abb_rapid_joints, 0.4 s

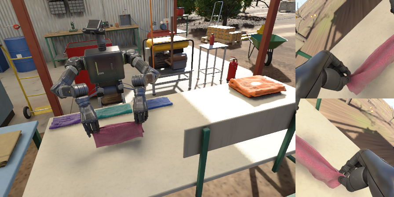R joints 82 16 -57 58 52 -71 23, 703 -102 944, -1 7 -100, 98 20 0, 1, tips 16 33 124, 21 49 125, 3 50 126, -12 47 122, -28 88 110. L joints 81 17 -54 58 51 -72 21, 703 115 944, -1 -6 -100, -98 21 -1, 0, tips 15 -37 124, 22 -52 126, 1 -50 126, -13 -47 122, -27 -48 110. Torso joints 240. Base. Camera 1490 -1 1516, -85 20 -48, 26 96 -6
T_ROB_R: MoveAbsJ [82.5,16.2,-56.9,57.7,52.1,-71.2,23.4], vmax, fine, tool0;
T_ROB_R: g_MoveTo 1.3;
T_ROB_R: Set_thumb [15.9,33.2,124.1];
T_ROB_R: Set_index [21.4,49.4,125.4];
T_ROB_R: Set_middle [3.4,49.6,126.4];
T_ROB_R: Set_ring [-12.3,47.2,121.9];
T_ROB_R: Set_little [-27.9,87.5,109.8];
T_ROB_L: MoveAbsJ [81.2,16.8,-53.6,58.1,50.7,-72.2,20.9], vmax, fine, tool0;
T_ROB_L: g_MoveTo 0.0;
T_ROB_L: Set_thumb [15.0,-37.1,124.3];
T_ROB_L: Set_index [21.7,-52.0,126.2];
T_ROB_L: Set_middle [1.4,-50.2,125.8];
T_ROB_L: Set_ring [-12.6,-46.9,121.6];
T_ROB_L: Set_little [-27.2,-48.5,109.5];
Set_torso [240.4];
Set_base [0.0,0.0,0.0];

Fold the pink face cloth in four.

T_ROB_R: MoveAbsJ [82.9,16.0,-56.7,57.3,52.4,-71.5,23.0], vmax, fine, tool0;
T_ROB_R: g_MoveTo 0.0;
T_ROB_R: Set_thumb [21.6,76.5,100.1];
T_ROB_R: Set_index [17.7,23.7,111.1];
T_ROB_R: Set_middle [5.5,34.7,117.9];
T_ROB_R: Set_ring [-12.4,48.3,121.9];
T_ROB_R: Set_little [-27.7,88.6,109.7];
T_ROB_L: MoveAbsJ [81.5,16.8,-53.4,57.9,51.0,-72.6,20.9], vmax, fine, tool0;
T_ROB_L: Set_thumb [21.8,-80.9,98.5];
T_ROB_L: Set_index [17.9,-23.4,111.0];
T_ROB_L: Set_middle [5.3,-37.8,118.3];
T_ROB_L: Set_ring [-12.5,-46.6,121.5];
Set_base [-0.1,-0.3,0.0];
